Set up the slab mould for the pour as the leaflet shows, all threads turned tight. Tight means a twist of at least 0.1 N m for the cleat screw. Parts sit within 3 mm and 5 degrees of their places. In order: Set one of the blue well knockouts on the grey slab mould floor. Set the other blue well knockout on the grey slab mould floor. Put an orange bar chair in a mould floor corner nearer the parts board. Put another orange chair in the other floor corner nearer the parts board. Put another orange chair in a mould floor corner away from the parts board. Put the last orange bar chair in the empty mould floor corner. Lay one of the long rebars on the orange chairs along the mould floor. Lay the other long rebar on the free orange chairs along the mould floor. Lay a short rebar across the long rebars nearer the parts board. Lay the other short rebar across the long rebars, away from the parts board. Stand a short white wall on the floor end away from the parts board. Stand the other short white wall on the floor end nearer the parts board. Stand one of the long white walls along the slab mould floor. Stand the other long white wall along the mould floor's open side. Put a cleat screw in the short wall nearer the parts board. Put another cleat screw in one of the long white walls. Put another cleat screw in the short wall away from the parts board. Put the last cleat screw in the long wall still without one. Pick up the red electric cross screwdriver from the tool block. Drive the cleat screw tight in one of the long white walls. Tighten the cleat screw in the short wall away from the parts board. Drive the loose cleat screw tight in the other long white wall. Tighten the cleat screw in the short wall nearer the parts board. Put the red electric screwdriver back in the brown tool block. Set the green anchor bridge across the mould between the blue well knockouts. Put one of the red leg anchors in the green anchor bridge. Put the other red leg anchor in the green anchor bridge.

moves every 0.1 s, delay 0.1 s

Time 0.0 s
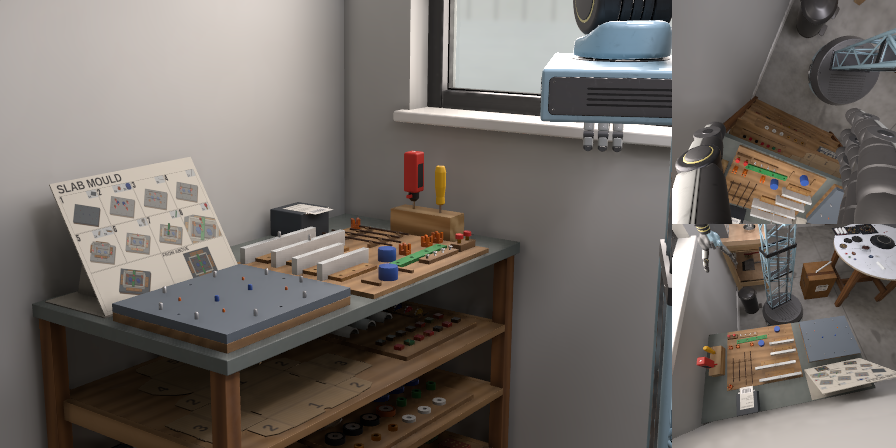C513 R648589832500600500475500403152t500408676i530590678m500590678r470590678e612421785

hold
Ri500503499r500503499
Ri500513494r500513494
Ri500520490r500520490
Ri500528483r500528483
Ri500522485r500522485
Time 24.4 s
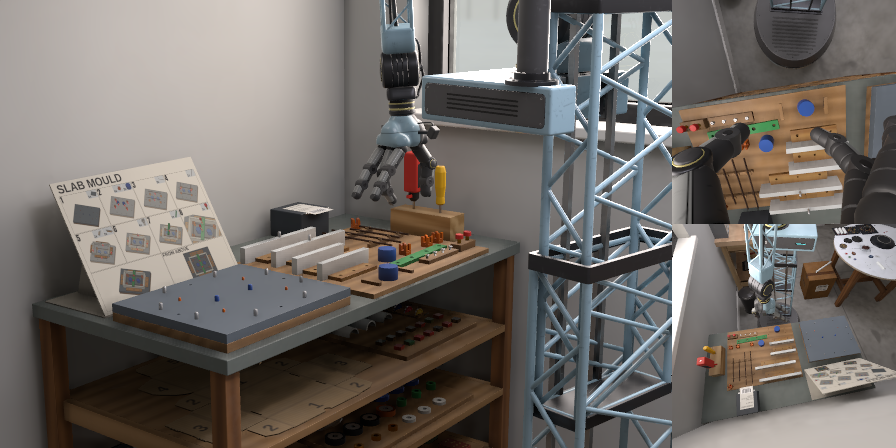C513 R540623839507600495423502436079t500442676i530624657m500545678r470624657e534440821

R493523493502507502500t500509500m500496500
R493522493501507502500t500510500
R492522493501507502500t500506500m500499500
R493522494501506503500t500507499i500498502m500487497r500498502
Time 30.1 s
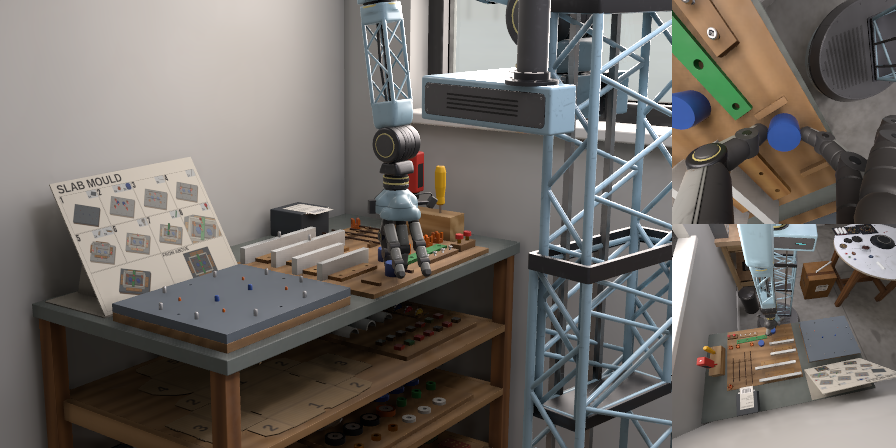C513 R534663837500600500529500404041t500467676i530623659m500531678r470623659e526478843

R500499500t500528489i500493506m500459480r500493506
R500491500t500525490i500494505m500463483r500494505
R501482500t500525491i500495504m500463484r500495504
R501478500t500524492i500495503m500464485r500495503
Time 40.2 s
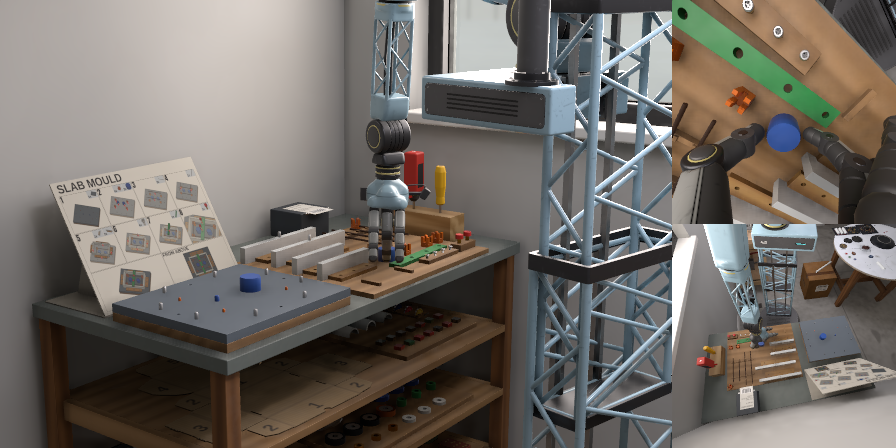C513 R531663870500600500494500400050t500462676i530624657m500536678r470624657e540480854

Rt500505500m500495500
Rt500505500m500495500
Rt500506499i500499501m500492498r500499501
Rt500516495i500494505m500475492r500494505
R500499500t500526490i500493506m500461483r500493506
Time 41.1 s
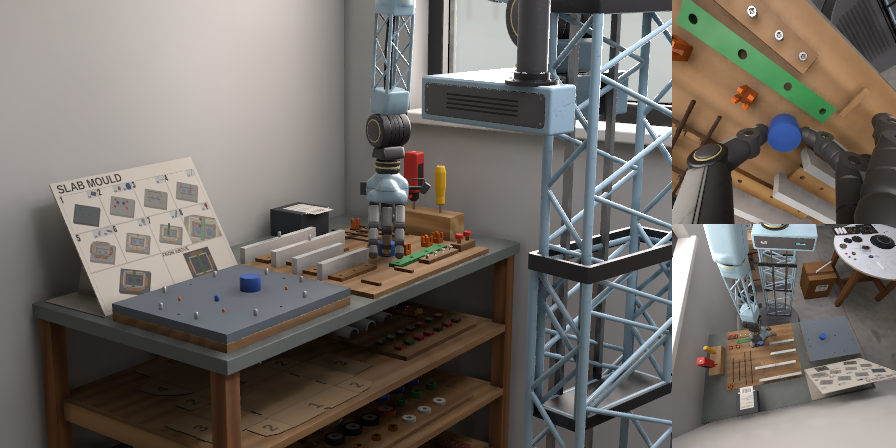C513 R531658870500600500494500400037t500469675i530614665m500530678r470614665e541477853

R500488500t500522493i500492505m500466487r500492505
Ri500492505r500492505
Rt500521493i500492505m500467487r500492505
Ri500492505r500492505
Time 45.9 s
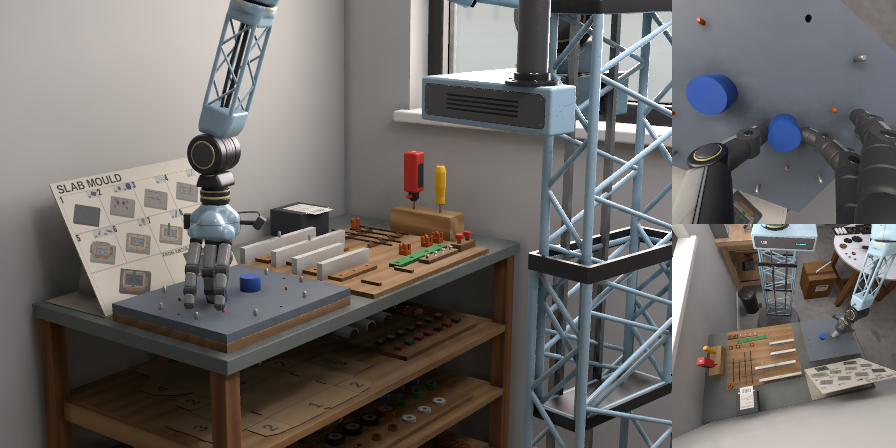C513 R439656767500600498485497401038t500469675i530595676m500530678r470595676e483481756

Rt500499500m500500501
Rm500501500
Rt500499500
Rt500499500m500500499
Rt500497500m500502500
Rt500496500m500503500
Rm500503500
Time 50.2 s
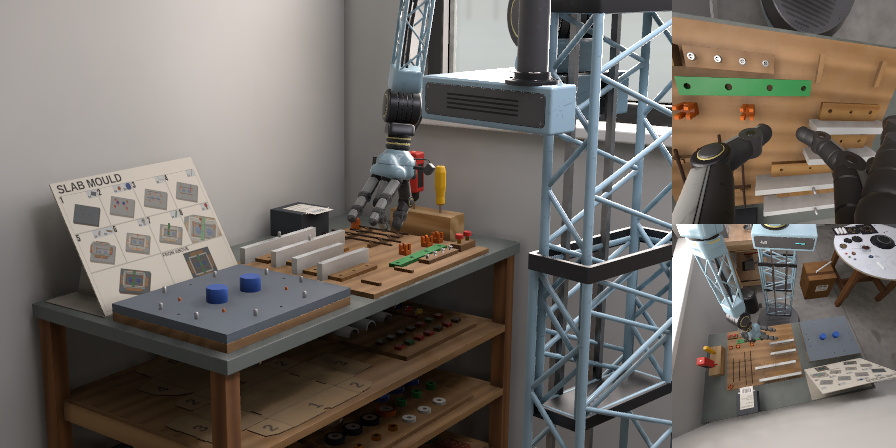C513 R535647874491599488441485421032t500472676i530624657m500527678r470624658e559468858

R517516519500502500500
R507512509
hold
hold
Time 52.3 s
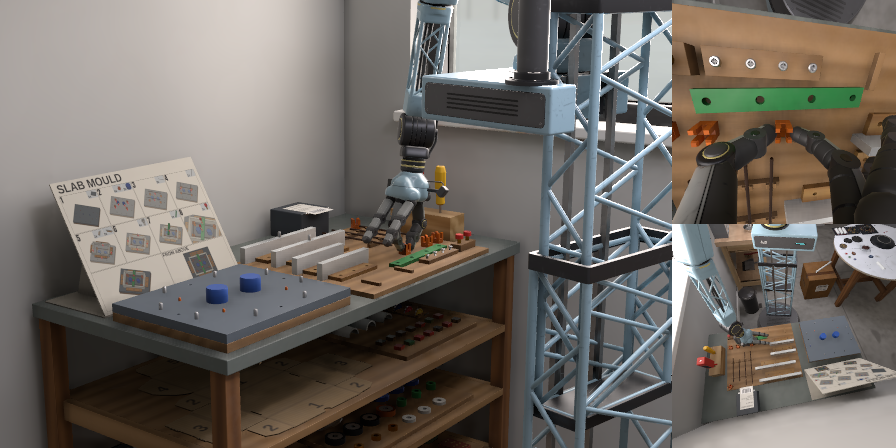C513 R542663883491599488440485422016t500478675i530622659m500518677r470621661e566483866

R500491500t500522491i500492506m500470486r500493505e497492496
R500482500i500492506r500495503
R500478500i500492506r500499501
R500480500t500520491i500492505r500501499
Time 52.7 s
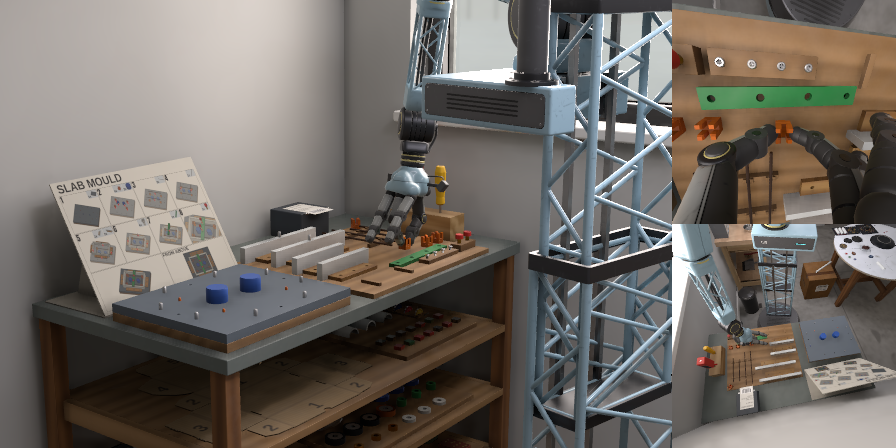C513 R542658883491599488440485422014t500480675i530613666m500517677r470606671e565480865

R500488500i500492505
Ri500492505m500470486
Rt500519492i500492505m500471486r500503498
hold
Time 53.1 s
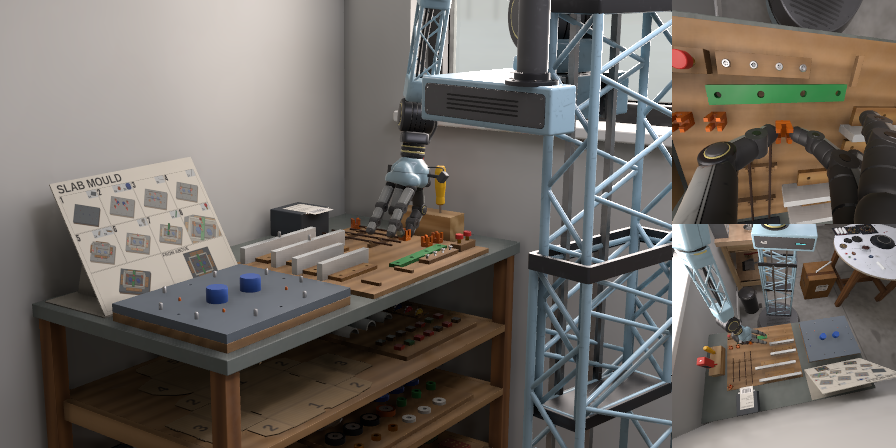C513 R542654883491599488440485422015t500480675i530603672m500518677r470603673e566475863

R500499499
R495493492
R488487482m500472487
R478488470
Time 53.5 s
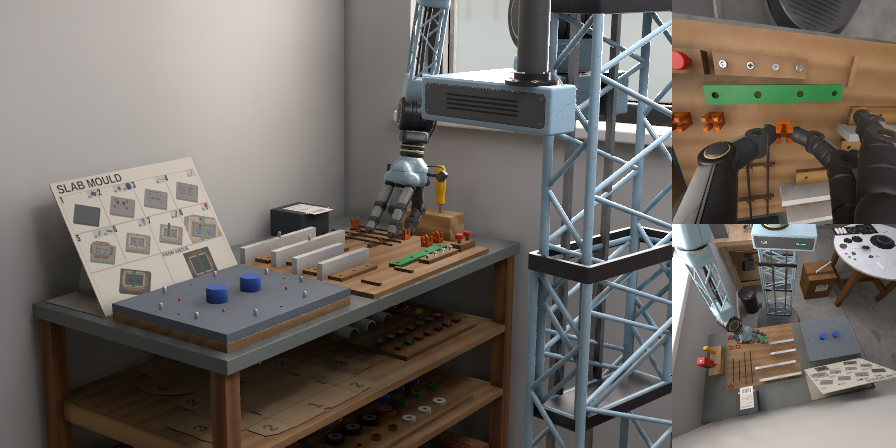C513 R541652881491599487440484422015t500480675i530599675m500518677r470604673e565474862

R472494460
R469498455
R468498455
R468498455
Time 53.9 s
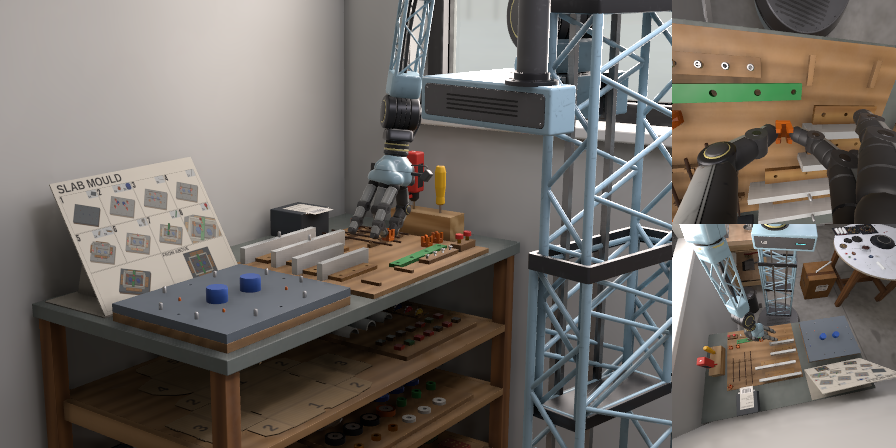C513 R530650865491599488440485422015t500480675i530599675m500518677r470604673e557469857

R468499455
R469499455
R469498455
R469498454
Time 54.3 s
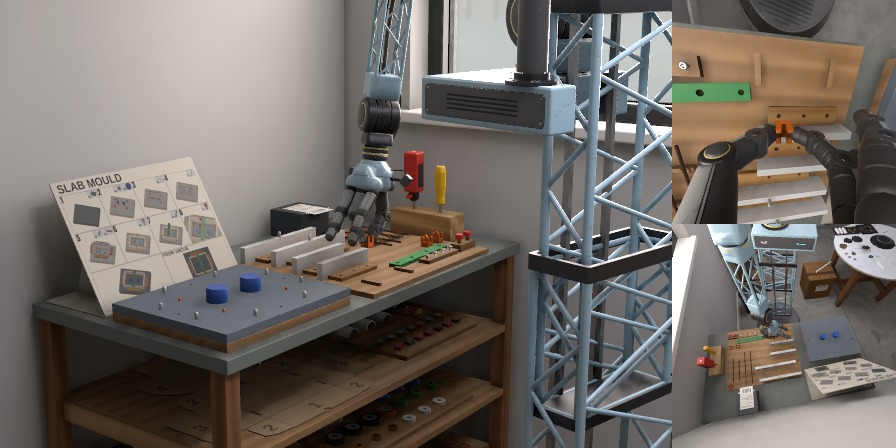C513 R517649847491599488440485422015t500480675i530599675m500518677r470604673e545467850

R469498454500500500500
R469498455
R469498455
R468498455
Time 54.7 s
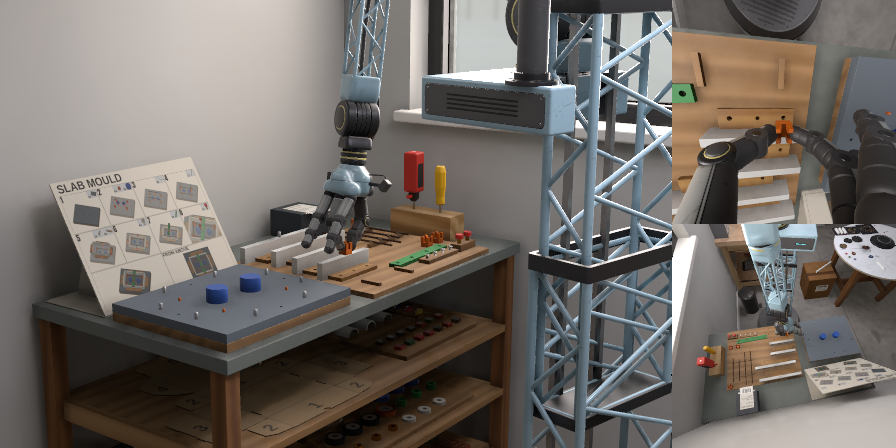C513 R504648828491599488440485422015t500480675i530599675m500518677r470604673e531466840

R468499455500500499500
R469499455
R469498454
R469498455
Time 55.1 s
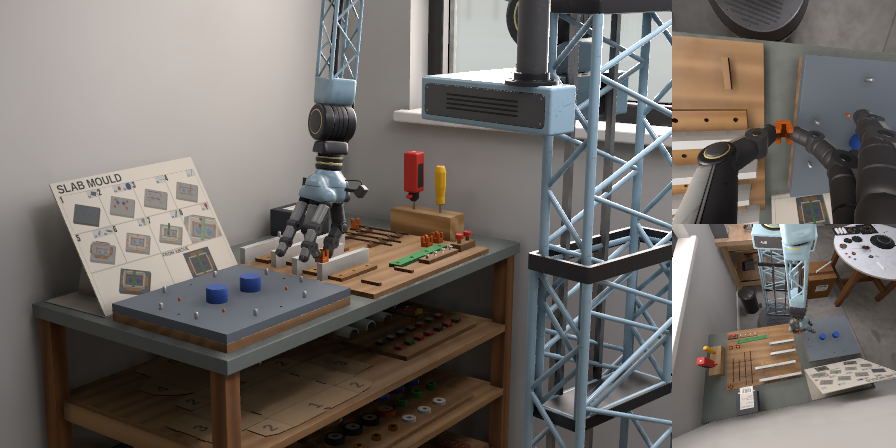C513 R491648810492599489439486422015t500480675i530599675m500518677r470604673e517466826

R469499455
R471503457
R474507462
R481512472
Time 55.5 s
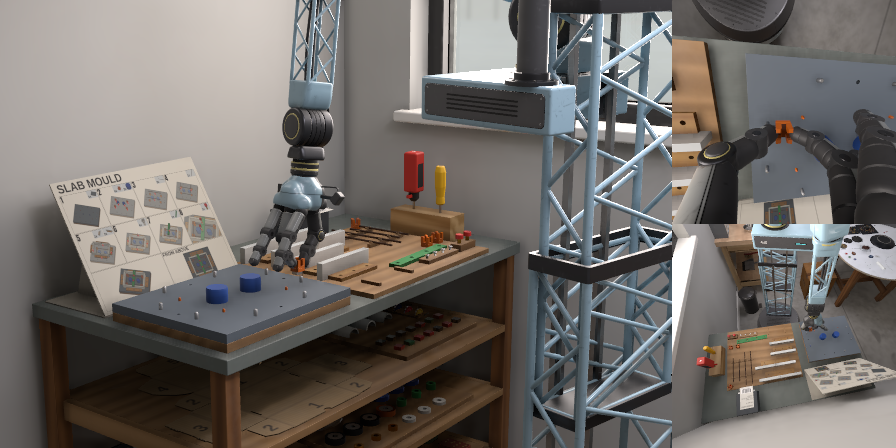C513 R478648792492599489439487422015t500480675i530599675m500518677r470604673e505466810

R487515481
R494511491500500500500
hold
hold
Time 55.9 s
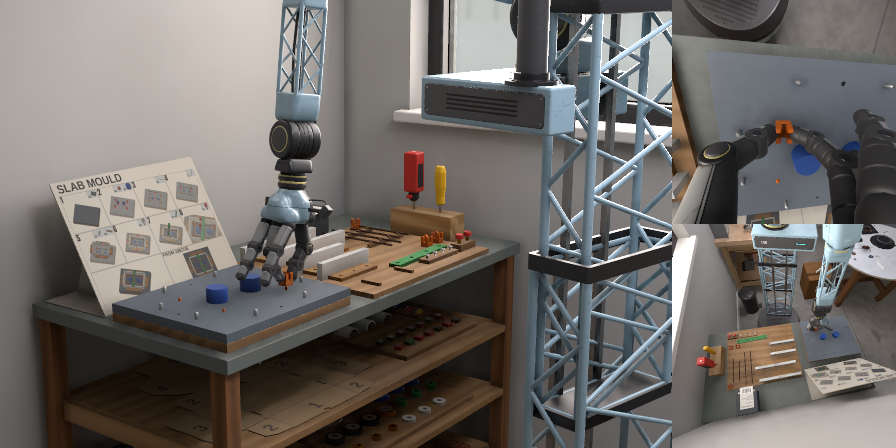C513 R474653786493599489439487422015t500480675i530599675m500518677r470604673e498471802

hold
R500500500
hold
R500502500501500500500
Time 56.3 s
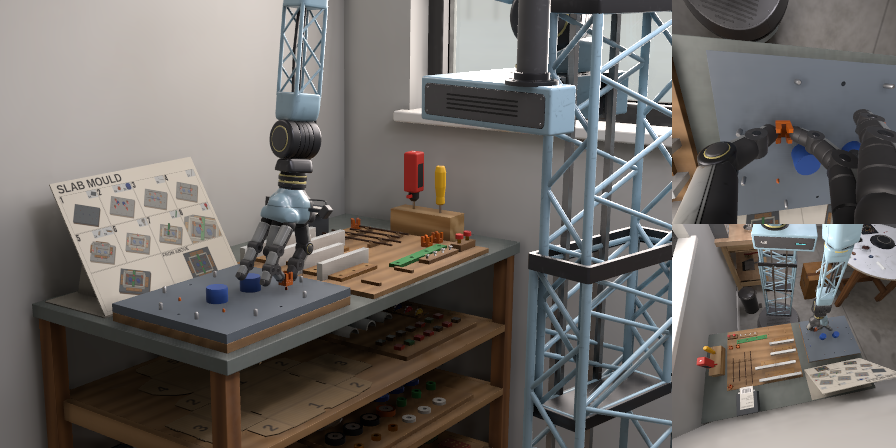C513 R474653786492599489439487422015t500480675i530599675m500518677r470604673e498471802

R501505501502500499500
R501507500502500499500
R500508500
R500506500
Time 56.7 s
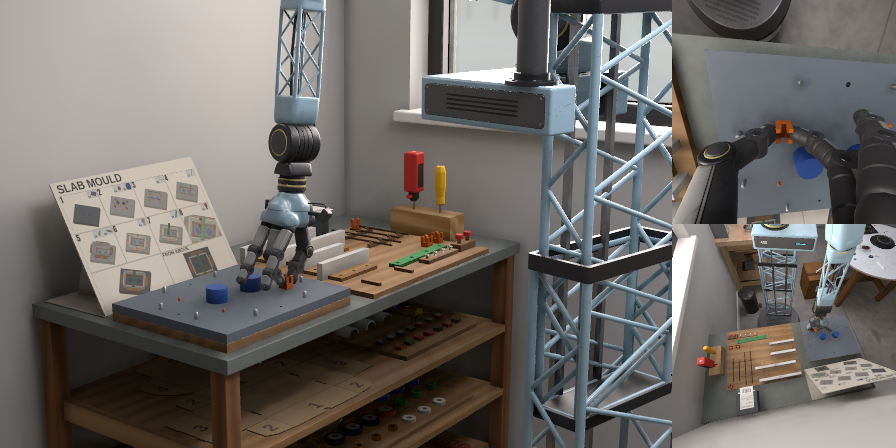C513 R474655786493599491439489421015t500480675i530599675m500518677r470604673e496472800

hold
hold
Rt500514494m500478491r500503498
Rt500505498m500492497r500501499
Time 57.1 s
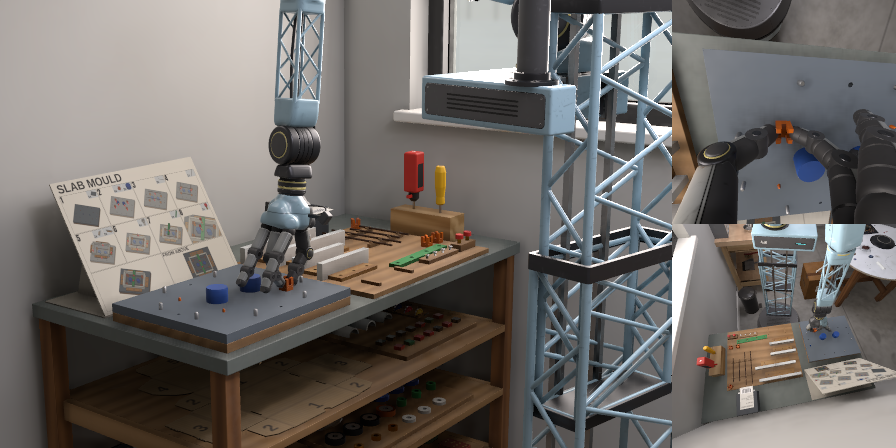C513 R474656786493599491439489421015t500480675i530599675m500518677r470604673e496473800

Rt500499500m500500501r500501500
Rm500501500
Rt500499500r500502499
R500501500t500499500m500500499
Rt500497500i500502499m500502500r500501500
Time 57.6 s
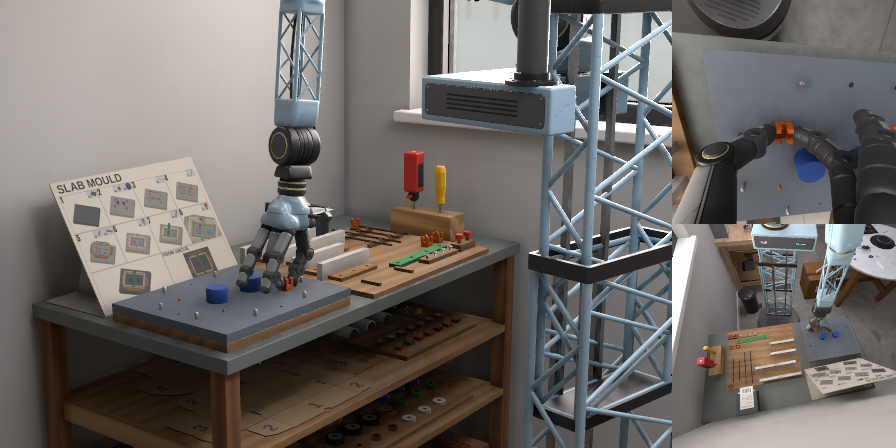C513 R474656786493599491439489421019t500478675i530599675m500520678r470605672e496474800

Rt500496500m500503500r500501500
Rm500503500
Ri500511494r500508494
Ri500517489m500502500r500512491
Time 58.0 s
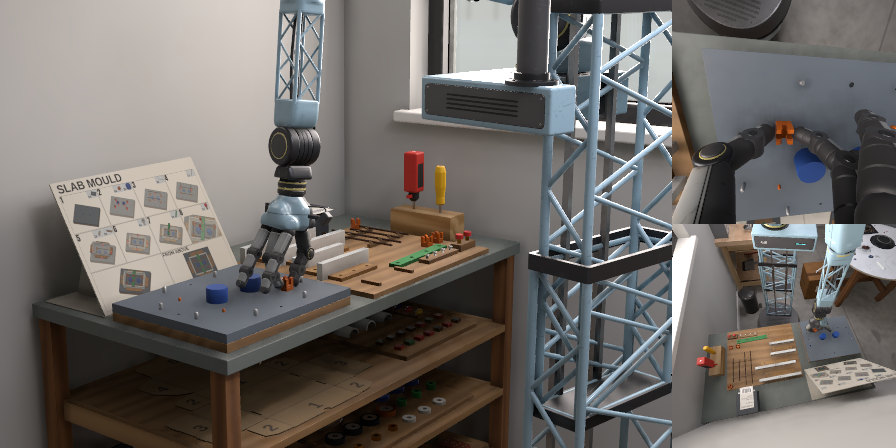C513 R474657786493599491439489421025t500474675i530601674m500523677r470605672e495474800

Rt500499501i500516489r500513491
Ri500508494r500512491
Ri500505496r500509493
Ri500505496
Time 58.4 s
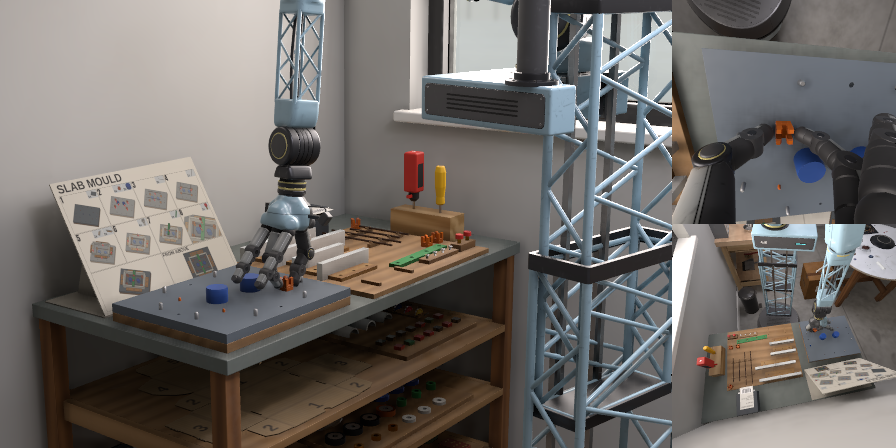C513 R474656786493599491439489421028t500473676i530617663m500525678r470621661e495474800

R501498500i500505496
R502486501500501500500i500505496
R504475505500502500500t500498500i500504496m500502501
R512475519500507500500r500502498
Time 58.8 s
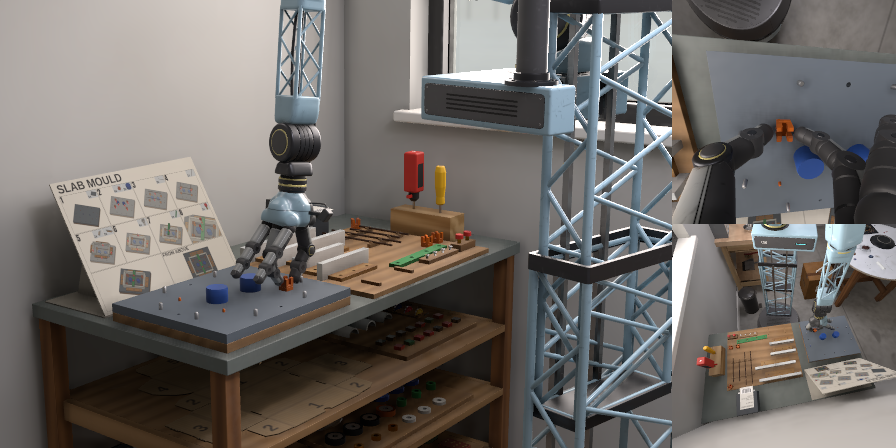C513 R474653786493599491439489422028t500473676i530622659m500525678r470623659e496472800

R523484533500512499500i500503497
R530493544500515498500i500505496m500501500
R533498546500516498500
R534500547500517498500i500503497r500503497
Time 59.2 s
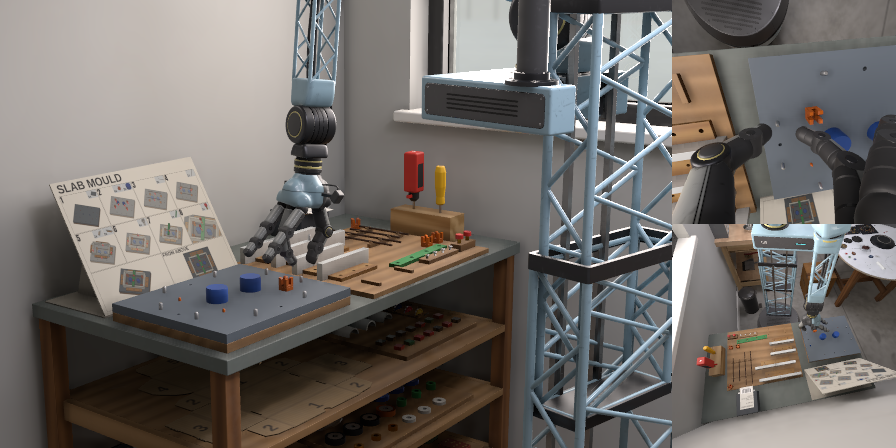C513 R484647800493600493426490433032t500471676i530623658m500526678r470623659e504464807

R534500548500517499500
R534500549500517499500
R534500548500517498500
R534500547500517498500
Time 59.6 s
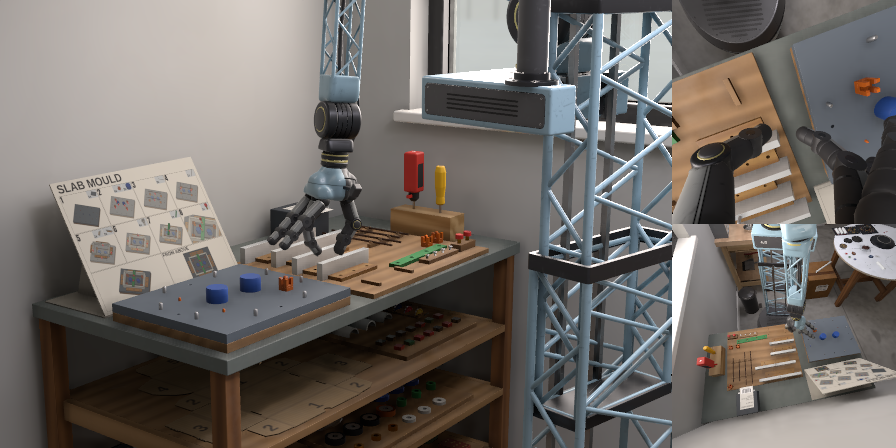C513 R498647819493600494412491453032t500471676i530625657m500527678r470623659e516464824

R533500547501518498500
R534500548501518499500
R533499547500517499500
R534499547500517498500
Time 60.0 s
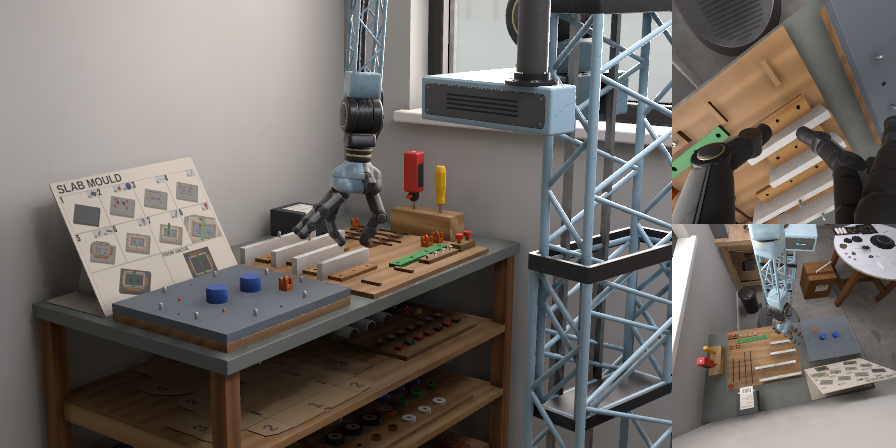C513 R512647838494600496403493477032t500471676i530625657m500527678r470623659e528463836

R534500547500517498500
R533500547500517498500e521501516
R534500548501517499500e518502514
R534500547501517499500e515503512
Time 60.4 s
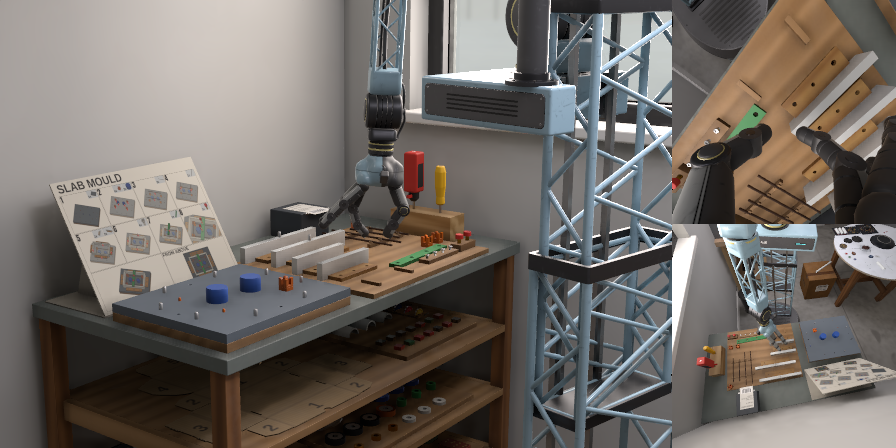C513 R525647857496600497400496501032t500471676i530625657m500527678r470623659e539464845

R534500546501517498500e514504511
R534500547500517498500e512506510
R534500547500517498500
R533500547500517499500
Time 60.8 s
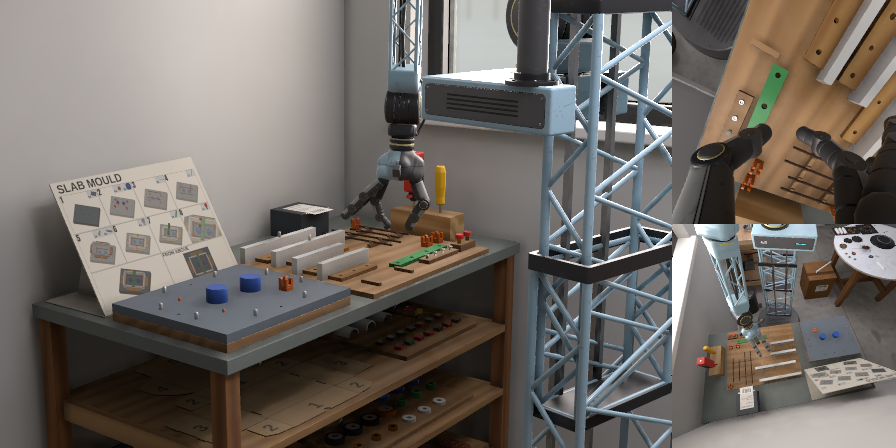C513 R539647877497600498403497525032t500471676i530625657m500527678r470623659e545465849

R533499547501517498500
R534500547501517498500
R533501546501517498500
R532503544501516499500e503519511
